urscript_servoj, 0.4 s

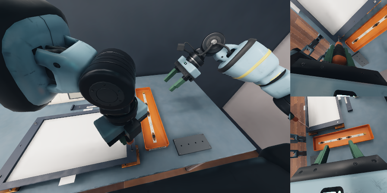R joints 106 53 -67 96 -65 78 133, 521 -190 213, 1 65 -76, 100 0 1, 62. L joints 152 14 -105 122 119 -68 131, 314 12 197, 1 0 -100, 55 -84 0, 29. Torso joints 427. Base. Head -10 45. Camera 183 -15 489, 70 -13 -70, -18 -98 0
servoj([1.8414, 0.9187, -1.1706, 1.6809, -1.1295, 1.3644, 2.3235]) # right
rq_move(112) # right
servoj([2.6507, 0.2416, -1.8365, 2.1321, 2.0851, -1.1937, 2.2814]) # left
rq_move(188) # left
set_torso([0.427])
set_base([0.000, 0.000, 0.0000])
set_head([-0.1782, 0.7801])

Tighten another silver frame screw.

servoj([1.8419, 0.9175, -1.1708, 1.6800, -1.1296, 1.3646, 2.3237]) # right
servoj([2.4926, 0.2843, -1.6994, 2.1472, 1.9752, -1.3429, 1.3920]) # left
rq_move(254) # left
set_base([0.000, 0.000, 0.0001])
